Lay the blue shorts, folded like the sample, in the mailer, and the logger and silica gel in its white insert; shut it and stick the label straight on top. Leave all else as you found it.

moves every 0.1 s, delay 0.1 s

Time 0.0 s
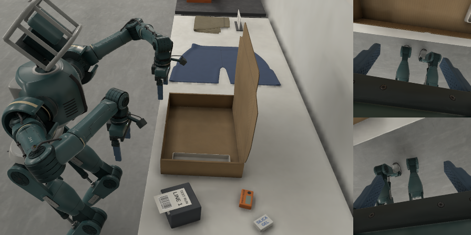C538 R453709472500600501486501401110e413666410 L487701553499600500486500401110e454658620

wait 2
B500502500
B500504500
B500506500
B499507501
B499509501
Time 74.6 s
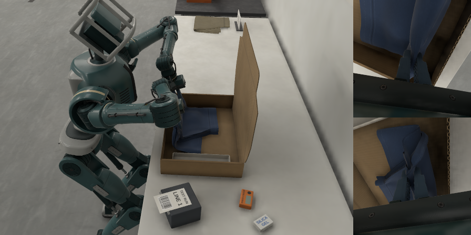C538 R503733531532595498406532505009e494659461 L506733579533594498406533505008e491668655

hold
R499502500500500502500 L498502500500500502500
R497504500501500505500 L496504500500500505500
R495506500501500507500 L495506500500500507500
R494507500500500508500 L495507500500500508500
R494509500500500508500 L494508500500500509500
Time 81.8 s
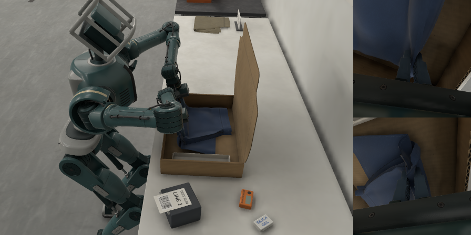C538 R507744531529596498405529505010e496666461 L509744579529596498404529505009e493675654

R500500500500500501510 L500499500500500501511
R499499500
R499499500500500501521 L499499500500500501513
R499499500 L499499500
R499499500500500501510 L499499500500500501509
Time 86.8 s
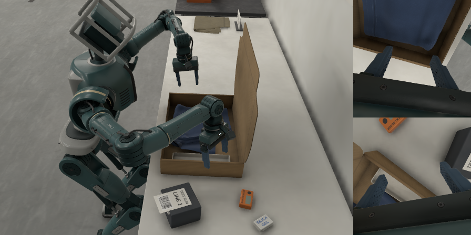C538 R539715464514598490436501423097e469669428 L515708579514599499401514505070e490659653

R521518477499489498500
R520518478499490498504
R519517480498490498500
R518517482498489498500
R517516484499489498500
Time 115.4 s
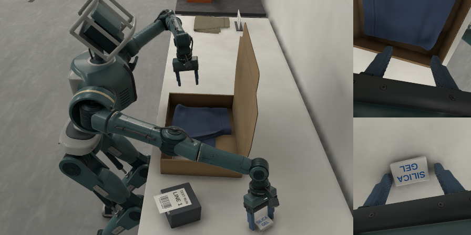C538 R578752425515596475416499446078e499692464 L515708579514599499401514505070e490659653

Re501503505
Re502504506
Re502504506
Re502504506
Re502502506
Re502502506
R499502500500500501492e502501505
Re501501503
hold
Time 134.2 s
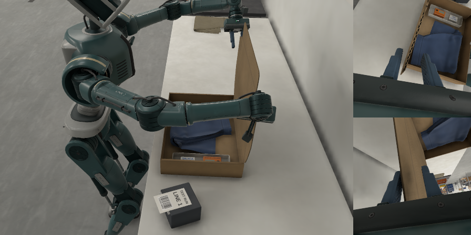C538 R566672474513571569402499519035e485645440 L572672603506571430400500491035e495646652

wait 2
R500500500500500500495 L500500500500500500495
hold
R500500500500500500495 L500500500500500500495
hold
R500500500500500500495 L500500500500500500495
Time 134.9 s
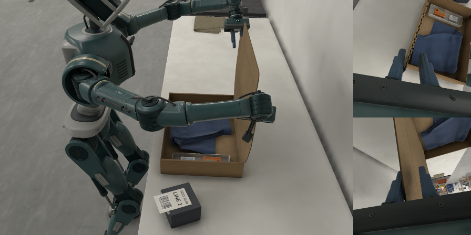C538 R566672474513571569402499519025e485645440 L572672603506571430400500491025e495646652

hold
R500500500500500500495 L500500500500500500495
hold
R500500500500500500495 L500500500500500500495
hold
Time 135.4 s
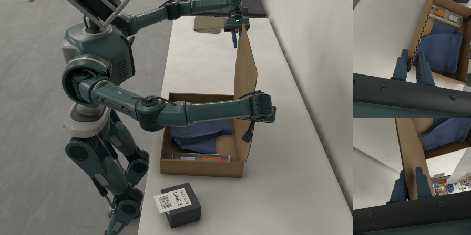C538 R566672474513571569402499519011e485645440 L572672603506571430400500491011e495646652

R500500500500500500497 L500500500500500500497
hold
R500500499500500500497 L500500500500500500497
hold
L500500500
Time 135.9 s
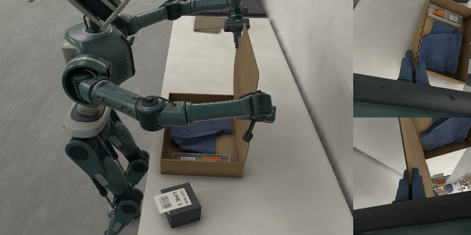C538 R566672474513571570402500518003e485645440 L572672603506571430400500491003e495646652

hold
hold
R500500499500501500505 L500500500500500500505
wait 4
R500500499500503501500 L499500500500497500500
R499500499500505501500 L498500500500495500500
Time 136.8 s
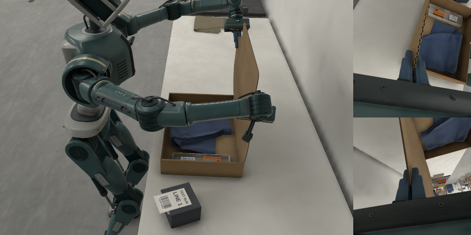C538 R566672474513571569402500518003e485645440 L572672603506571430400500491003e495646652

R498500499500507500500 L498500500500493500500
R498500500500509500500 L498500499500492500500
R498500500500510500500 L497500499500490500500
R498500500500511500500 L497500499500489500500
R497500500500513500500e482495485 L497500499500488500500
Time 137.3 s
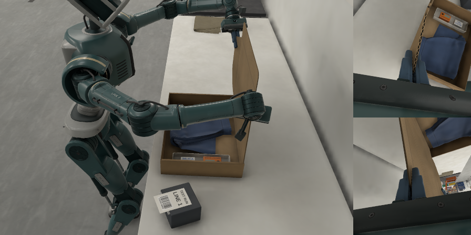C538 R565672474522571567405500530003e479645434 L571672603515571431402500478003e490647658

R497500501500513500500 L497500499500487500500
R497500501500514500500 L497500498500486500500
R497500501500515500500 L497500498500486500500e487495511
R497500502499516500500 L497500498500485500500
R497500502499516501500 L497500498501484500500
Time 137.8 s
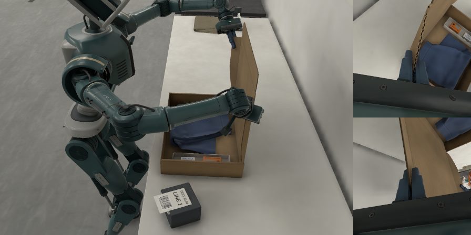C538 R563672475538570560415500553003e470643427 L569672602531570436410500456003e483646665

R497499502499516501500 L497500498501483500500
R497499503499517500500 L497500498501483500500
R497499504499517500500 L496500497501483500500
R497499504499517500500 L497500497501482500500
R497499504499518500500 L497500497501482501500e497489500
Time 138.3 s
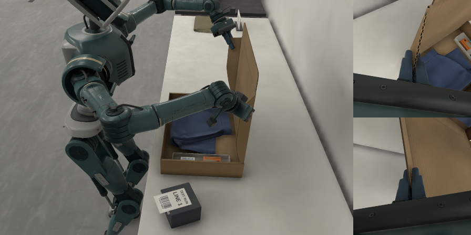C538 R561673477554571546436500576003e463641423 L567672600549570449428500431003e477644669

R497499505499518500500 L497500496500482501500
R497498505499518500500e499488502 L497500496501482500500
R498498506499517500500e504487505 L498500496501482500500
R498498506499517500500e506489506 L498500496500482501500
R498499506499517500500e508490507 L498500495500482501500
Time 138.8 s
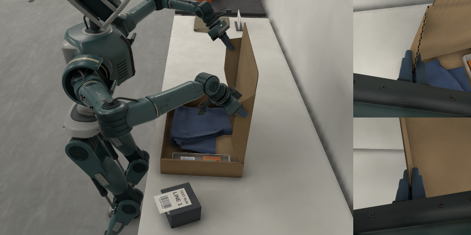C538 R559673479566571525465499594003e461636423 L565672598563570468455500411003e477640668

R499499506499517500500 L498500494501483500500
R500498506499517500500 L499500495500483500500
R500498506499516500500 L499499495500484500500
R500498506499515499500 L499499494500485500500
R500498506499515499500 L500499494500486500500
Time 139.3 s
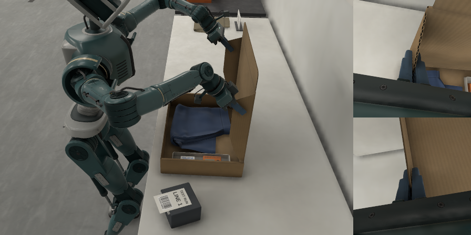C538 R559673482570571503497499600003e467632428 L564672595570570490487500401003e483636663

R500498506499514500500 L500500495500486500500
R500498506499513500500 L500500495500487500500
R500499505499512500500e513490515 L500500495500488500500e512491483
R500499505499511500500 L500500495500489501500
R500499505499510500500 L500500495500490501500
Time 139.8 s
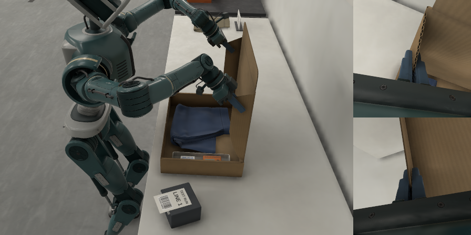C538 R559673484568571484523499597003e474628435 L564672593570570509514499401003e490632655

R501499505499509500500 L500500496500491500500
R501498505499508499500 L500500496500492500500
R500498505499507500500 L500500496500494500500
R500498504499505500500 L500500496500495500500
hold
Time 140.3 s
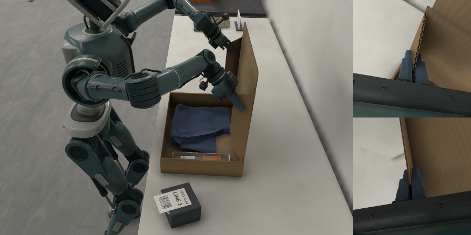C538 R560673485564571472540499592003e480625441 L565672592568571522531500405003e494630648

hold
R499499503499500500500
hold
hold
R500499502499498500510 L499501498500502500510
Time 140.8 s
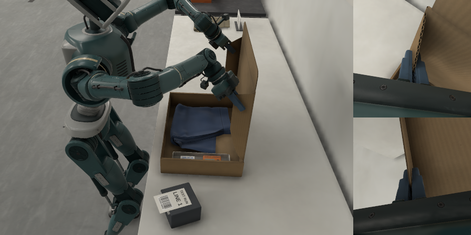C538 R560673485564571470543499590003e480625442 L565672592567570524533500406003e495630647

R499499502499497500519 L499500499500503500519
R498499500499494500500 L499500501500506501500
R499500499499491500519 L499500502500509501513
R499500497500489501500 L499501502500511500500
R498500496500487501509 L499501503500513500509
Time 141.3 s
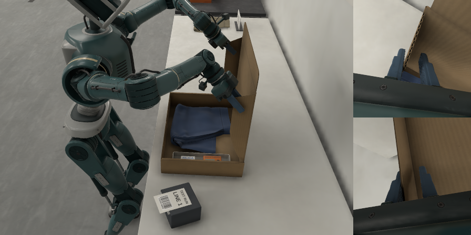C538 R559672485566571475535500594031e478626439 L565672592568571518525500403031e493631650

R499500496500487500500 L499500504500514500500
R499500496500487500500 L499500504500513500500
R499501496499487500500 L500500504500512500500
R500501496500489500500 L500500504500512500500e489502511
R500501497500491501500 L500500503500510500500
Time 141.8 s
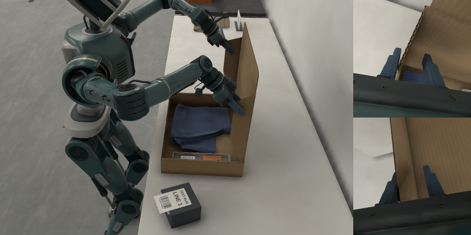C538 R559672483570571492510500599040e471630431 L564672594571571501501500400040e487634659

R500500497500493500500 L500500502500507500500
R500500498500496500500
L501500501500501500500
hold
L500500500
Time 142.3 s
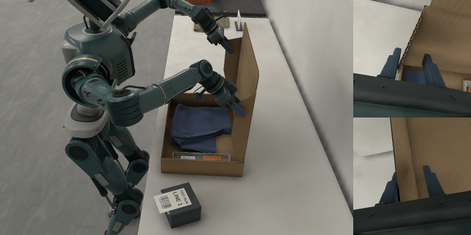C538 R559672482571571500499500600040e468632429 L564672595571571493490500401040e484635662

R500500500500500500510 L500500499500500500510
hold
L500500500
hold
R500500500500500500510 L500500500500500500510
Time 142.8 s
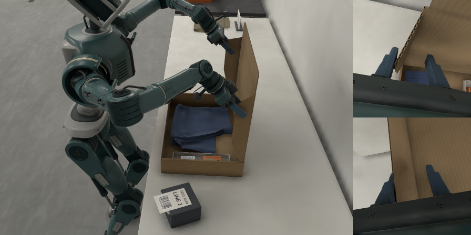C538 R559672482571571500499500600050e468632429 L564672595571570492489500401050e484635662

hold
hold
hold
R500500500500500500510 L500500500500500500510
hold
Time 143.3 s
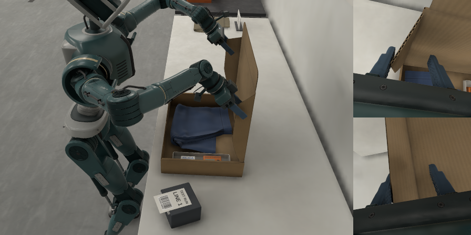C538 R559672482571571500499500600064e468632429 L564672595571570492489500401065e484635662

hold
hold
R500500500500500500510 L500500500500499500510
hold
hold
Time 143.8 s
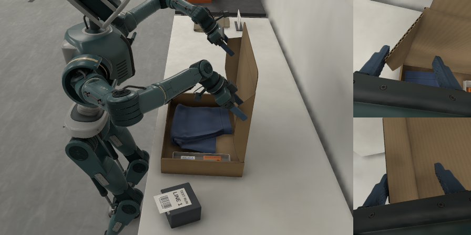C538 R559672482571571501499500600080e468632429 L564672595571571493490500400081e484635662

hold
R500500500500500500510 L500500500500501500510
hold
hold
hold
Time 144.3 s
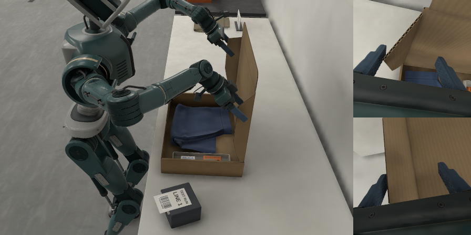C538 R559672482571571501499500600090e468632429 L564672595571570492489500401091e484635662

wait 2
R493493501500500500497e495494499 L493495501500500500497
R486485502500500500495 L486490502500500500495
R480479502 L481485503
R478476502500500500497 L479483503500499500497
R477476501 L479482502
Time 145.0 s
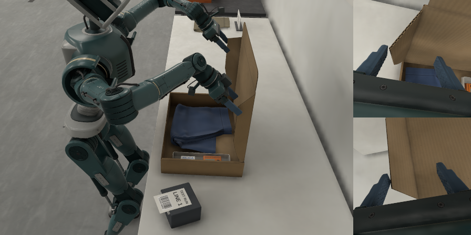C538 R552666483571571500499500600082e464629427 L558667596571570492490500401083e481634664

R478478501 L480480502
R483483500 L484481502
R489489499500500500495 L490482501501501501495
R495495497499495499500 L495484499503505502500e497491499
R499499496498489498495 L498484497506510503497e498490498
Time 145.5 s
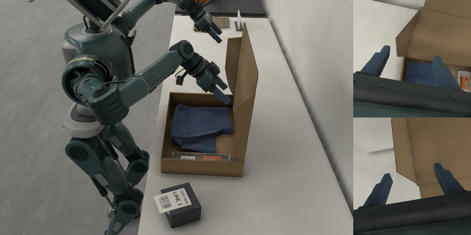C538 R543656483571570501498501600077e458627425 L550657597570571492488501401078e476632666

R499501494497487497500 L500484495507512503500
R499502492497487497495 L500484494507512504497
R499503490498487497500 L500484492507511504500
R499504488498487497495 L501483491507511503500
R498505486497487497500 L501483489507512503500
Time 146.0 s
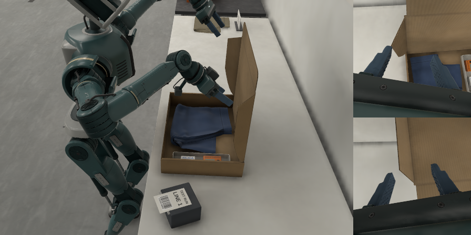C538 R542657479573567515474506596063e451634420 L549648593563577487467512406072e477626664

R497505486497487497495 L500484489506512504495
R497505486497487497500 L501484489506511504500
R498505486497487497495 L501484488507511503497
R498506486498487497500 L501486487507512503500
R497507486498487498495 L502487487507512503497
